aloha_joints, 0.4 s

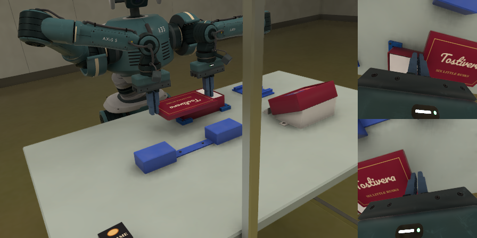R joints 122 36 -116 117 110 -76 74, 380 -131 89, 0 -3 -100, -1 -100 3, 5. L joints 99 32 -89 115 99 -93 83, 379 87 88, 0 2 -100, 1 -100 -2, 4. Torso joints 315. Base. Camera 1209 -507 469, -79 44 -42, 52 85 -8
[1.728, 0.564, -1.559, 2.002, 1.725, -1.619, 1.446, 0.04, 2.137, 0.624, -2.022, 2.050, 1.927, -1.323, 1.285, 0.05, 0.315, 0.000, 0.000, 0.000]

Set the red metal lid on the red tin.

[1.731, 0.837, -1.519, 2.288, 1.766, -1.625, 1.460, 0.07, 2.144, 0.422, -1.922, 2.134, 1.971, -1.233, 1.564, 0.08, 0.315, 0.000, 0.000, 0.000]
